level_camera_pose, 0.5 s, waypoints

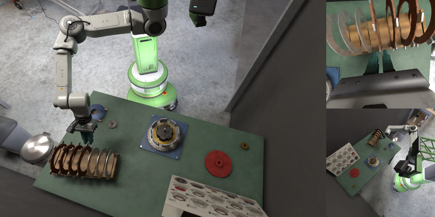R -366 841 310, -5 87 -48, -99 0 10, 16. Base. Camera 970, 1 86 51, 100 -1 0
R408710327495587452401500510016 B500500500

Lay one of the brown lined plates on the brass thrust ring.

R408711327495587452401500510000
